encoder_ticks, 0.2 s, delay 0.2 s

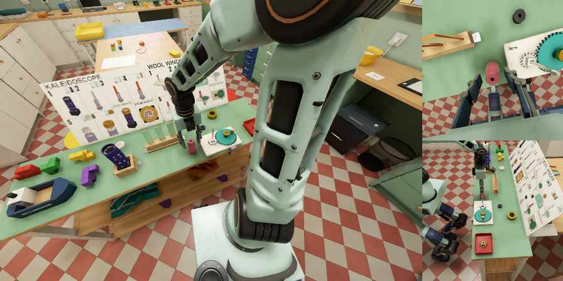R joints 17 14 41 124 -13 46 20, 381 131 843, 1 0 -100, 22 -97 0, 58. Torso joints 224. Camera -7 120 1352, 59 -12 -80, -20 -98 0
2236,2205,2513,3461,1902,2567,2271,58,224

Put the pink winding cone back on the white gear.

2237,2204,2514,3460,1903,2569,2270,24,224
